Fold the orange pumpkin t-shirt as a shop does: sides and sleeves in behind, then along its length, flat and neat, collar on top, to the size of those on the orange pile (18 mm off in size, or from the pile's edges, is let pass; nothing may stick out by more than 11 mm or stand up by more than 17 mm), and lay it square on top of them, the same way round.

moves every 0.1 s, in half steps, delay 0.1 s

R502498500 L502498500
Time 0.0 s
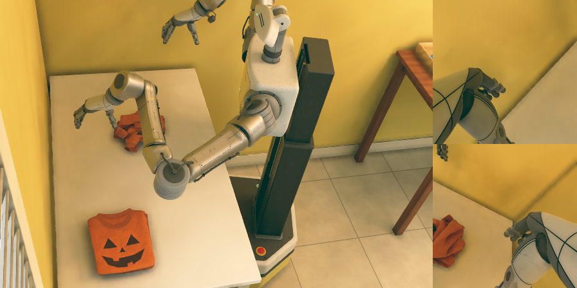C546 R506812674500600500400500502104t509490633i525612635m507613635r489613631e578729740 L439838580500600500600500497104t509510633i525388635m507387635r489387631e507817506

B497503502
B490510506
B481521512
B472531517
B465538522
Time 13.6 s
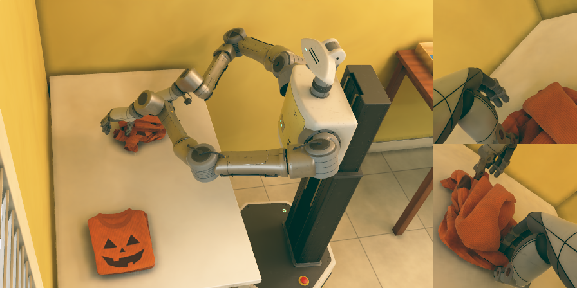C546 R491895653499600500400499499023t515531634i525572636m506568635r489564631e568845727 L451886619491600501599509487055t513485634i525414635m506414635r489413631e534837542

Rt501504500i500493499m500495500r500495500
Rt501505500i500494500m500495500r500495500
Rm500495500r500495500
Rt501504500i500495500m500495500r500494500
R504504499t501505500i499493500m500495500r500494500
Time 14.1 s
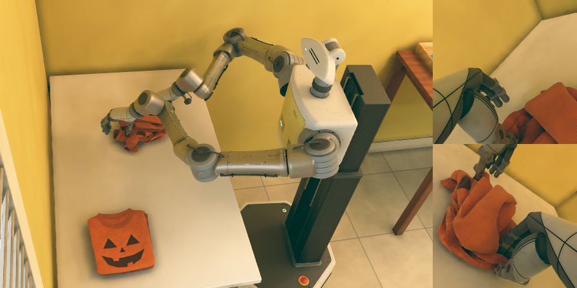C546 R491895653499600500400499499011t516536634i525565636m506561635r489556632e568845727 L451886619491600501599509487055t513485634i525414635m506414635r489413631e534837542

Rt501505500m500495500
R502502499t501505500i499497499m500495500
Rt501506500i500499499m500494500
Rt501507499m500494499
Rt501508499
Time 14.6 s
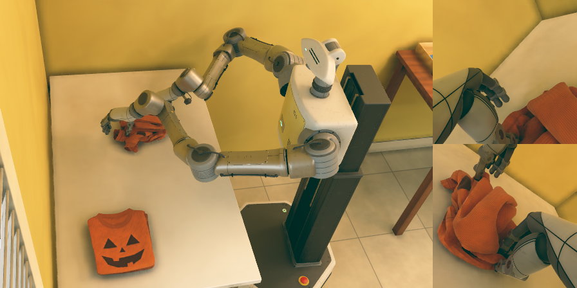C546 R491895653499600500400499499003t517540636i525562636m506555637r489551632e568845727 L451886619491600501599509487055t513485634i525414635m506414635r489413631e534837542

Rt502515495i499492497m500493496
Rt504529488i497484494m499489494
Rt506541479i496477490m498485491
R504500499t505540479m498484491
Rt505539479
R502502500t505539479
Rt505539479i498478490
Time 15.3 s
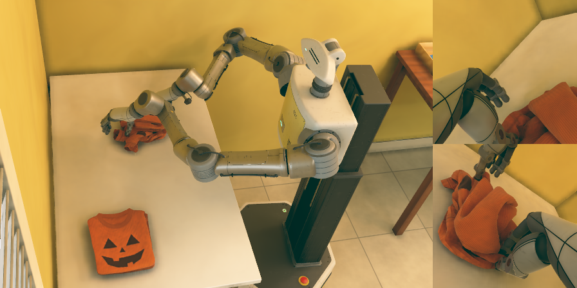C546 R491895653500600500400500499000t517543635i522560635m508556637r489551632e568844727 L451886619491600501599509487055t513485634i525414635m506414635r489413631e534837542

Rt505539479
R502502499t505539479
Rt505538479i495480490
Rt505538480i494481491
Rt505538479
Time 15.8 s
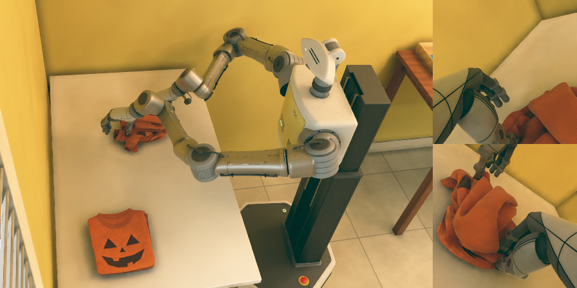C546 R491895653500600500400500499000t517544635i526558635m508556637r489551632e568845727 L451886619491600501599509487055t513485634i525414635m506414635r489413631e534837542

Rt505538480i498479490
Rt505538480
Rt505538480
Rt505538480
Rt505538480
Rt505538480
Rt505538480
Rt505538480
R502502499t505538480
Rt505538480
Rt505538480
Rt505538480
Rt505538480
Rt505538480
Rt505538480 Lt500499500
Rt505538480 L502500499t501496500i500504500m500504500r500504500
Rt505538480 L503502497t501495500i500505500m500505500r500505500
Rt505538480 L503506497t501495500i500505500m500505500r500505500
Rt505538480 L503506497t501496500i500505500m500505500r500505500
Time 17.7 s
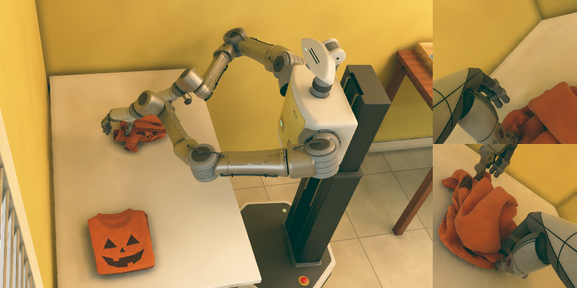C546 R491895653499600500400499499000t517544635i523559635m508556637r489551632e568845727 L451886619491600501599509487049t513482634i525417635m506417635r489416631e534837542

Rt505538480 L503506497t501496500i500505500m500505500r500505500
Rt505538480 L503504497i500505500m500505500r500505500
Rt505538480 L503504497t501497500i500505500m500505500r500505500
Rt505538480 Lt501497500i500505500m500505500r500505500
Rt505538480 Lt501496500i500505500m500505500r500505500
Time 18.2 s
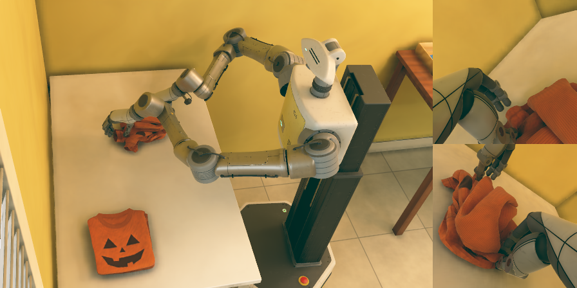C546 R491895653499600500400499499000t517544635i523559635m508556637r489551632e568845727 L451888619491600501599509487037t514477634i525424635m506424635r489423631e534838542

Rt505538480 Lt501496500i500505500m500505500r500505500
Rt505538480 Lt501496500i500505500m500505500r500505500
Rt505538480 Lt501496500i500505500m500505500r500505500
Rt505538480 Lt501496500i500505500m500505500r500505500
Rt505538480 Lt501496500i500505500m500505500r500505500
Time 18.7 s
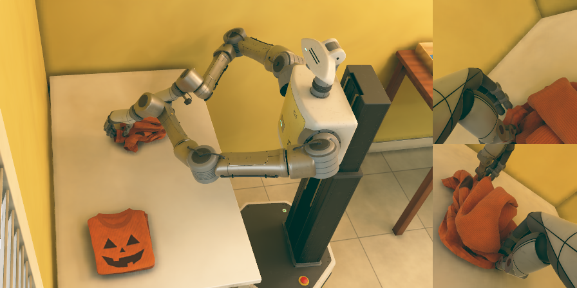C546 R491895653499600500400499499000t517544635i523559635m508556637r489551632e568845727 L451888619491600501599509487023t515472634i525432635m506432635r489431631e534839542

Rt505538480 Lt501496500i500505500m500505500r500505500
Rt505538480 Lt501496500i500505500m500505500r500505500
Rt505538480 Lt501496500i500505500m500505500r500505500
Rt505538480 Lt501496501i500506500m500505500r500505500
Rt505538480 Lt501496501i500506500m500505500r500505500
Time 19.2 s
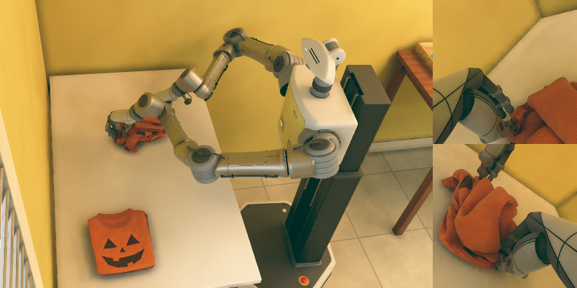C546 R491895653499600500400499499000t517544635i523559635m508556637r489551632e568845727 L451888619491600501599509487010t516466634i525440636m506440636r489439631e534839542

Rt505538480 Lt501495500i500506499m500505499r500505500
Rt505538480 Lt501493500i500506499m500506500r500506500
Rt505538480 Lt501494500
Rt505538480 Lt501494500
Rt505538480 Lt501492499
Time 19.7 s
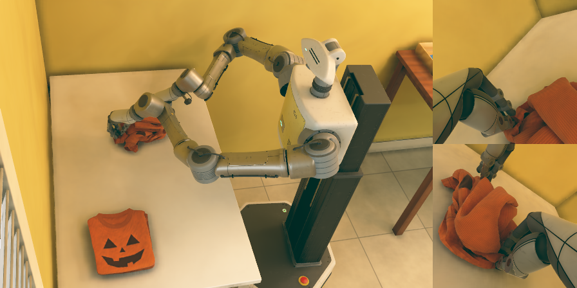C546 R491895653499600500400499499000t517544635i523559635m508556637r489551632e568845727 L451888619491600501599509487000t517460635i526446636m506448636r489447632e534839542

Rt505538480 Lt502491499
Rt505538480 Lt502488496i498506498m500503498
Rt505538480 Lt503474489i496514494m499507496
Rt505538480 Lt505462480i493522489m499511493
Rt505538480 Lt505461479i492523489m499512493
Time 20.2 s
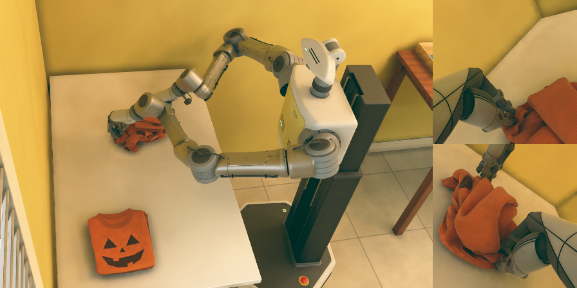C546 R491895653499600500400499499000t517544635i523559635m508556637r489551632e568845727 L451888619491600501599509487000t518455635i526446636m506449636r489448632e534839542

Rt505538480 Lt504468482i492521490m500509495
Rt505538480 Lt503471483m500504498
Rt505538480 Lt503470483
Rt505538480 Lt503470483
R502496500t505538480 L502490499t503470482
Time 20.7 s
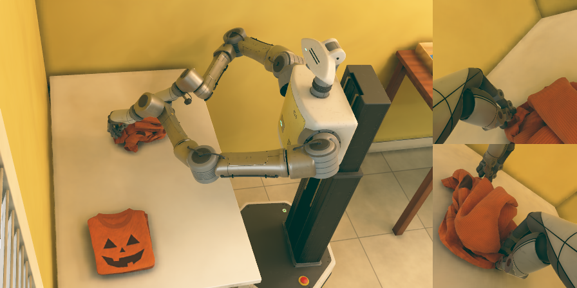C546 R491895653499600500400499499000t517544635i523559635m508556637r489551632e568845727 L451888619491600501599509487000t519447632i528445636m505458630r489448632e534839542

R502482500t505538480 L505478497t504470482
R500462500500496500500t505538480 L508460494500502500500t504470482
R498442500500494500500t505538480 L511440490t503470482m500501499
R496432501500492500500t505538480 L513428487500502500500t503470482e487462478
R496428501500492498500t505538480 L516428485500504500500t503470482
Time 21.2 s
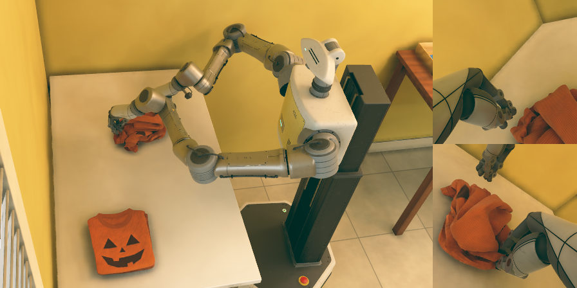C546 R491887653500600500400500496000t517544635i523559635m508556637r489551632e567840728 L453879618491600501599509486000t519447632i528445636m505458630r489448632e533836539

R496428501500492500500t505538480 L516432483500504500500t503470482
R494430501499488504500t505538480 L517434481500504502500t499507502i497502499m501487505r500496500
R492432500499484506500t505538480 L517436479501504502500i497501499
R490430500498484508500t505538480 L520434478501504504500i498501499r500497500
R490430500498484508500t505538480 L521436474501504504500t501497498i498507497m500495502
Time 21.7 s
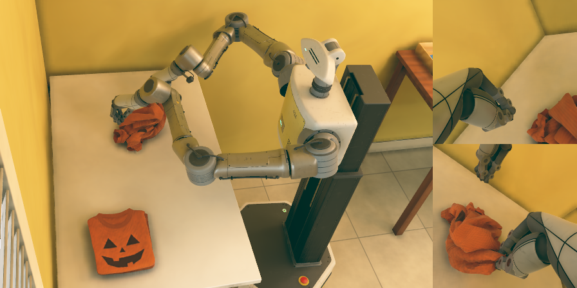C546 R488869654497600499401497485000t517544635i523560635m508556637r489551632e566828731 L456861613489599502598511482000t519449633i526442637m506451632r489445631e531828530

R488430499496482507500t505538480 L521436472501504504500m500497502e496472464
R484432500496482507500t505538480 L522438470501504504500t500501500i498505499m500496503e496468464
R482432500496484507500t505538480 L524438469501504504500t500503500i498504499
R480434499496484507500t505538480 L524440467501504504500i499504499m500495502
R478432499498484508500t505538480 L525440465501504504500t500503500i499503499m500495502
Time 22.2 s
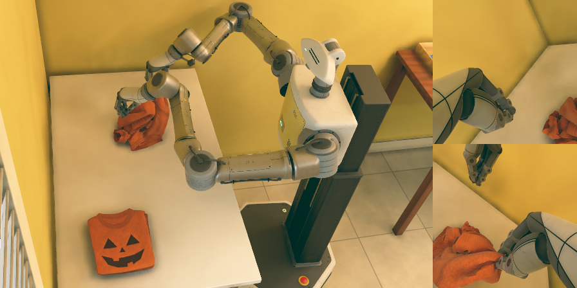C546 R483851654491599495405490470000t517544635i523560635m508556637r489551632e567816733 L462845606484599503596516479000t519450632i526442637m506451633r489445631e530821520

R478434499498484508500t505538480e494466499 L525440463501504504500t500502500
R476432498496482509500t505538480 L528442461501504504500
R474432496496482509500t505538480 L531444458501504502500
R472434497496484507500t505538480 L531444456501504502500i500502499
R470436497498484508500t505538480 L530444454501504504500
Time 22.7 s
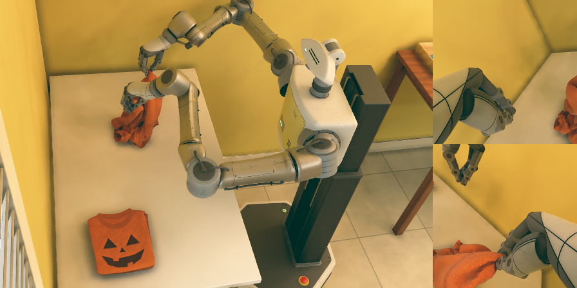C546 R476834653485598491412482456000t517544635i523560635m508556637r489551632e566808733 L468830596480598505595521476000t518451632i526443637m506451633r489445631e531816508

R468436496498484508500t505538480 L530446452501504504500t500502500
R468438496496484507500t505538480 L530450452501504504500e516478450
R470442497496486507500t505538480 L530456454501504504500i499502500e515476454
R474450496498488508500t505538480 L526462459500504502500
R481464495499490506500t505538480 L522472470500502502500
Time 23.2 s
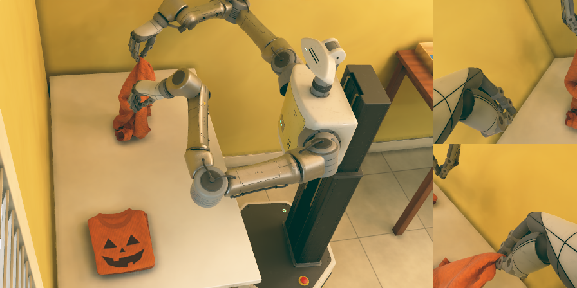C546 R467819653481597486420476445000t517544635i523560636m508556637r489551632e560804730 L476817584476597507593526472000t519451631i527442637m506450633r489445631e535810495

R488474497499494504500t505538480 L515480481
R496488499t505538480 L509490490
Rt505538480 Lm500496502
R502498499t505538480 L502498499500502500500m500496502
Rt505538480 Lt500502500
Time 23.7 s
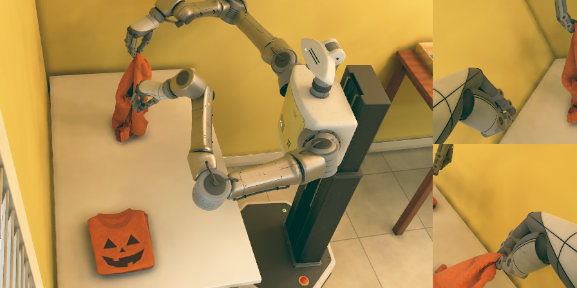C546 R464815652479597484423474442000t517544635i523560636m507556637r489551632e557804728 L478814581475597507592526472000t518452631i527443637m506449633r489445631e537808491

Rt505538480
Rt505538480 Lt500501500
Rt505538480
Rt505538480
R505496497500498500500t505538480 Lt500499500
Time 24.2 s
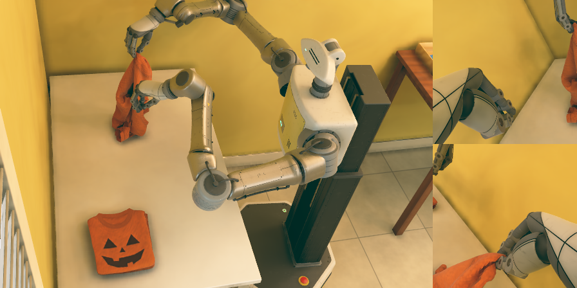C546 R464815652479597484423474442000t517544635i523560636m507556637r489551632e557804728 L478814581475597507592526471000t518454632i526444636m506446635r489445631e537808491

Rt505538480
Rt505538480
R502498499t505538480 Li499502499m500501500
Rt505538480 Lt500499500
Rt505538480
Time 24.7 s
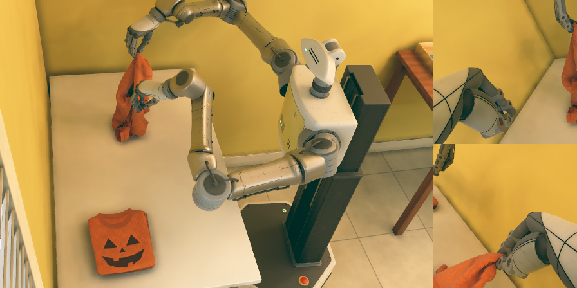C546 R464815652480597484423474441000t517544635i523560636m507556637r489551632e557804728 L478814581475597507592526471000t518454632i526444636m506446635r489445631e537808491

Rt505538480
Rt505538480
Rt505538480
Rt505538480 Lt500499500
Rt505538480
Rt505538480
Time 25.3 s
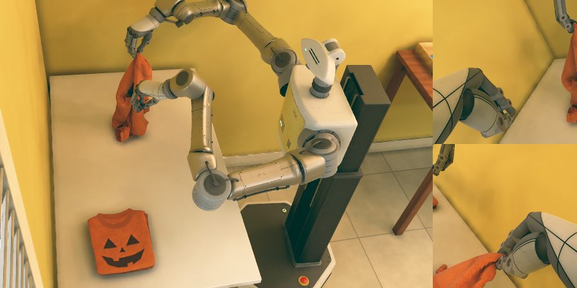C546 R464815652480597484423474441000t517544635i523560636m507556637r489551632e557804728 L478814581475597507592526471000t518453632i526443636m506447635r489445631e537808491

Rt505538480
Rt505538480 L497506505500500498500t499506501i501496501m501494501r500494501
Rt505538480 L488518518499504496500t496525503i502479503m501480503r500482502
Rt505538480 L478534532497506495500t493539502i501466502m501461501r500464501
Rt505538480 L469548542496508493500t494538499i502463499r500463499
Rt505538480 L466558547496510491500t496524498i498478497
Rt505538480 L466560545498510491500t499510498i498489497m500489498
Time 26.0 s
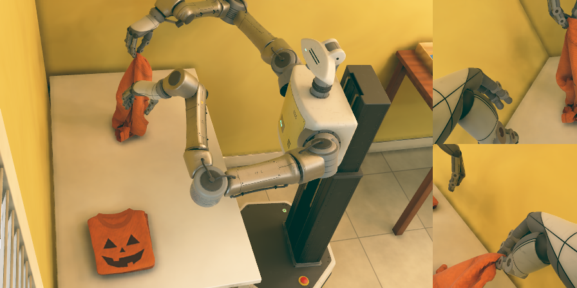C546 R464815652480597484423474441000t517544635i523560636m507556637r489551632e557804728 L473821587480598506592521467060t512488635i528412639m507412637r489411633e534811497

Rt505538480 L469560544498510491500t500502500
Rt505538480 L471562542496510493500i499498499
Rt505538480 L474564541496510493500
Rt505538480 L474564541498510491500i499501500
Rt505538480 L474566539498510491500
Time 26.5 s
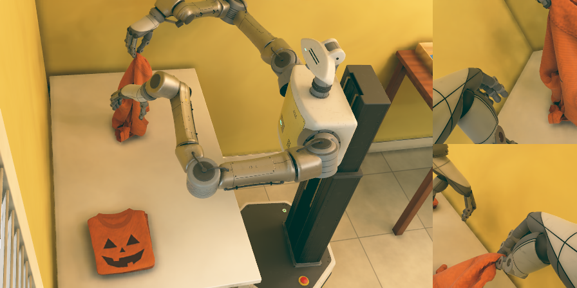C546 R464815652480597484423474441000t517544635i523560636m507556637r489551632e557804728 L465838599489599504590512458080t511497633i526401635m507402635r489401632e531817510

Rt505538480 L477566536496512493500t500499500
Rt505538480 L479568534496512493500e494514550
Rt505538480 L481568535498510493500
Rt505538480 L481566535499508494500
Rt505538480 L484570533499506496500
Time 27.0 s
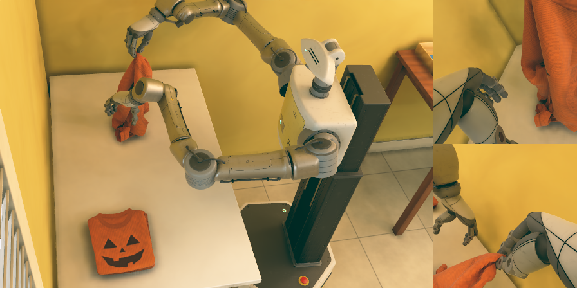C546 R464815652480597484423474441000t517544635i523560636m507556637r489551632e557805728 L458856609498600501586502449079t511497633i525402636m507401635r489401632e530821522

Rt505538480 L486572532
Rt505538480 L487574530
Rt505538480 L490576522
Rt505538480 L494578515
Rt505538480 L499576506
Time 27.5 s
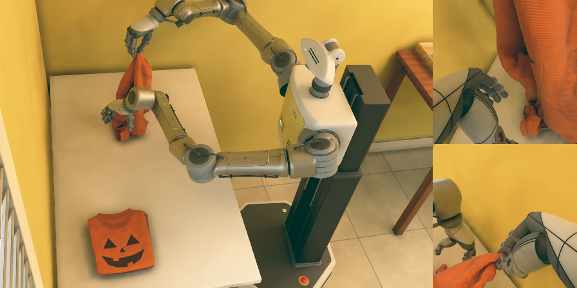C546 R464815652480597484423474441000t517544635i523560636m507556637r489551632e557804728 L454876618501600500584499446079t511497633i525402636m507401635r489401632e531830535

Rt505538480 L501568502
Rt505538480 L502556499e508524516
Rt505538480 L504540499
Rt505538480 L503522497
Rt505538480
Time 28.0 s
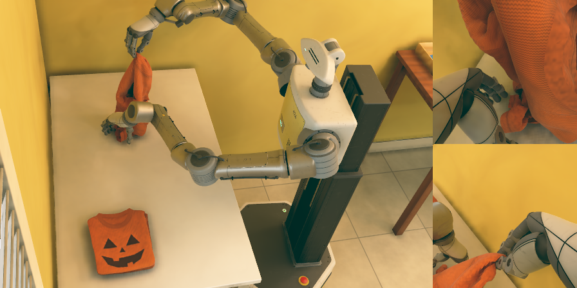C546 R464815652480597484423474441000t517544635i523560636m507556637r489551632e557804728 L453893619500600500584500447079t511497633i525402636m507401635r489401632e534838538

Rt505538480 L502498499
Rt505538480
Rt505538480
Rt505538480 Lt501496500i500502500m500503500r500502500
Rt505538480 Lt501493500i500504500m500505500r500504500
Rt505538480 Li500504500m500505500r500504500
Rt505538480 Lt501494500i500504500m500505500r500504500
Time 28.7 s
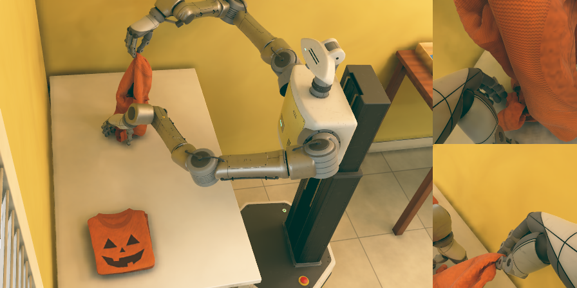C546 R464815652480597484423474441000t517544635i523560636m507556637r489551632e557804728 L453894619500600500585500447073t511493633i525404636m507404635r489403632e534839539

Rt505538480 Lt501495500i500505500m500505500r500504500
Rt505538480 Lt501495501i500505500m500505500r500504500
Rt505538480 Lt501496501i500505500m500505500r500505500
Rt505538480 Lt501496500i500505500m500505500r500505500
Rt505538480 Li500505500m500505500r500505500
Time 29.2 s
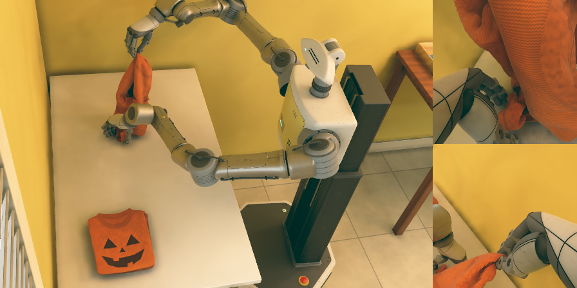C546 R464815652480597484423474441000t517544635i523560636m507556637r489551632e557804728 L453894619500600500585500447058t513485634i525411636m507412635r489409632e534839538

Rt505538480 Lt501497500i500505500m500505500r500505500
Rt505538480 Lt501497500i500505500m500505500r500505500
Rt505538480 Lt501497500i500505500m500505500r500505500
Rt505538480 Lt501496500i500505500m500505500r500505500
Rt505538480 L502500499i500505500m500505500r500506500
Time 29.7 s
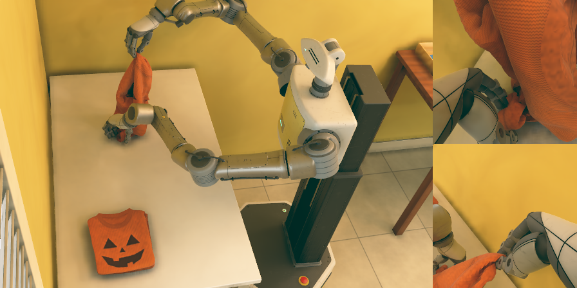C546 R464815652480597484423474441000t517544635i523560636m507556637r489551632e557804728 L453894619500600500585500447045t514480634i525419636m507420635r489417632e534839538

Rt505538480 Lt501497500i500505500m500505500r500506500
Rt505538480 Lt501497500i500506500m500505500r500506500
Rt505538480 Lt501496500i500506500m500505500r500506500
Rt505538480 Li500506500m500505500r500506500
Rt505538480 L505498497t501496500i500506500m500505500r500506500
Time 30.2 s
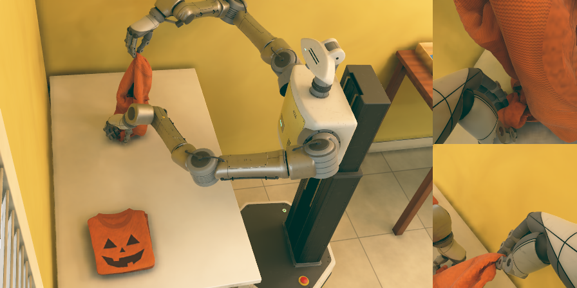C546 R464815652480597484423474441000t517544635i523560636m507556637r489551632e557804728 L453895619500600500585500447032t514476634i525427636m507428635r489426632e534839539

Rt505538480 L503500497t501496500i500506500m500505500r500506500
Rt505538480 Li500506500m500505500r500506500
Rt505538480 L502498499t501496500i500506499m500505500r500506500
Rt505538480 Lt501496500i500506499m500505500r500506500
Rt505538480 L504498499t501496500i500505500m500505500r500506500
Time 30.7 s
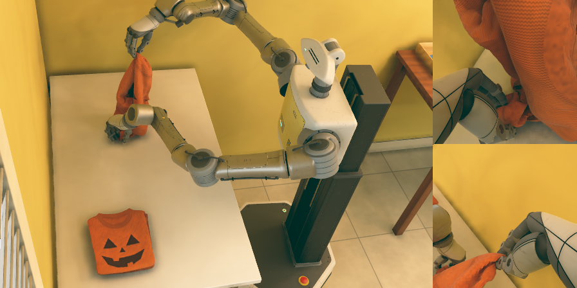C546 R464815652480597484423474441000t517544635i523560636m507556637r489551632e557804728 L453895619500600500585500447018t515470634i525437636m507435635r489436632e534839539

Rt505538480 L504500499t501496500i500504500m500505500r500506500
Rt505538480 Lt501496500i500504500m500505500r500506499
Rt505538480 L502500499t501496500i500505500m500505500r500506499
Rt505538480 L502500499t501496500m500505500r500505500
Rt505538480 Lt501496501i500505500m500505500
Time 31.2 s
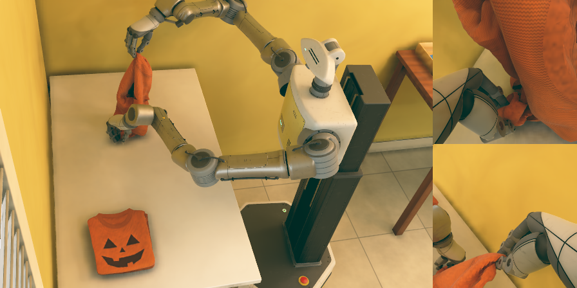C546 R464815652480597484423474441000t517544635i523560636m507556637r489551632e557804728 L453895619500600500585500447005t516464634i525443635m507443635r489445631e534839539

Rt505538480 Lt501496501i500504499m500505500
Rt505538480 L503500497t501495500
Rt505538480 Lt501492499
Rt505538480 Lt501492498i499503499
Rt505538480 L502500499t503478492i497511496m499507496
Rt505538480 Lt505465484i494518492m499511494
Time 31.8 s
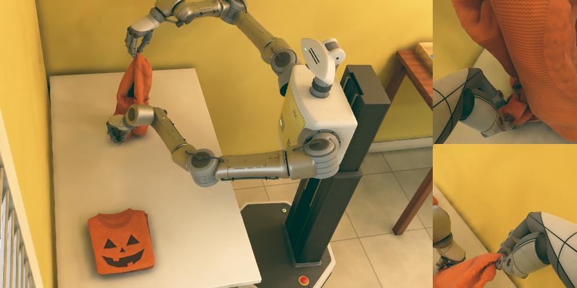C546 R465815652480597484423474441000t517544635i523560636m507556637r489551632e557804728 L453896619500600500585500447000t516462636i525448635m507447636r489448632e534840539

Rt505538480 Lt505459479i493521489m498513492
Rt505538480 Lt505460480
Rt505538480 Lt505461480m497511493
Rt505538480 Lt505461480i493522489
Rt505538480 Lt505462480m499511494
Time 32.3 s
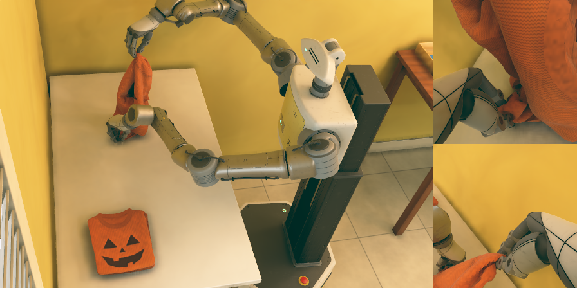C546 R464815652480597484423474441000t517544635i523560636m507556637r489551632e557804728 L453896619500600500585500447000t517459635i526447635m507449635r489448632e534840539

Rt505538480 Lt505462480
Rt505538480 Lt505463480m501505497
Rt505538480 Lt505463480
Rt505538480 Lt505463481
Rt505538480 Lt505463480
